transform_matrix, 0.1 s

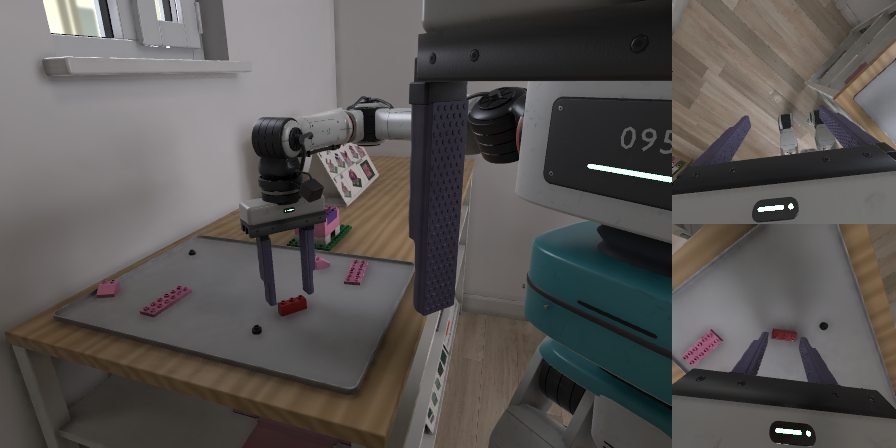R 358 -396 40, 0 0 -100, 100 2 0, 58. L 428 104 263, 0 0 -100, 0 -100 0, 128. Base. Camera 582 201 386, -44 -83 -34, -88 48 -3
right matrix: -0.021 1.000 -0.001 0.358 1.000 0.021 0.000 -0.396 0.000 -0.001 -1.000 0.040; gripper: 0.058
left matrix: 1.000 0.000 0.001 0.428 0.000 -1.000 -0.001 0.104 0.001 0.001 -1.000 0.263; gripper: 0.128
base: 0.000 0.000 0.000

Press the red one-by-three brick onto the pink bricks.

right matrix: -0.020 1.000 0.000 0.358 1.000 0.020 0.000 -0.396 0.000 0.000 -1.000 0.027
